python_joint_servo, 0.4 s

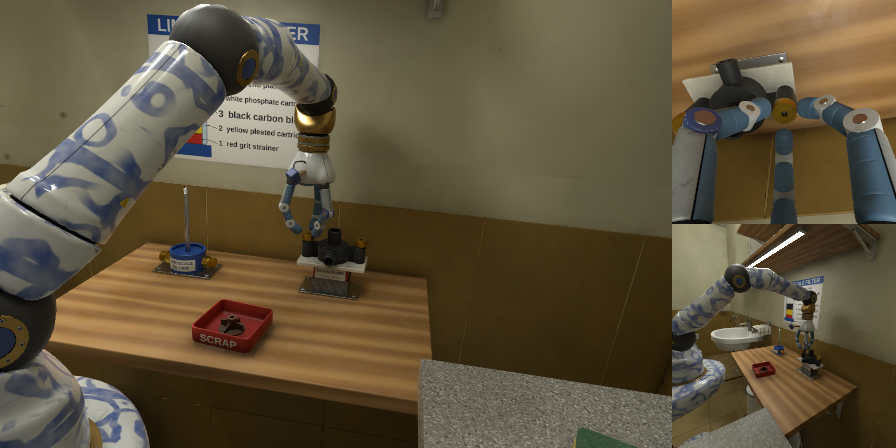R joints 47 41 29 68 -20 76 -58, 535 -285 126, -2 0 -100, 78 62 -2, 28, tips 0 -22 147, 19 11 146, -19 11 147. Torso joints 453. Base. Camera -298 -274 414, 95 -7 -32, -5 -100 7
arm.servo_j([0.822, 0.717, 0.507, 1.191, -0.344, 1.333, -1.007])
arm.gripper.move(0.028)
arm.move_thumb(0.000, -0.022, 0.147)
arm.move_index(0.019, 0.011, 0.146)
arm.move_middle(-0.019, 0.011, 0.147)
torso.move(0.453)
base.move(0.000, 0.000, 0.000)

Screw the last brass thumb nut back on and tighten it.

arm.servo_j([0.862, 0.740, 0.572, 1.225, -0.396, 1.299, -1.353])
arm.gripper.move(0.027)
arm.move_thumb(0.000, -0.022, 0.146)
arm.move_index(0.019, 0.011, 0.147)
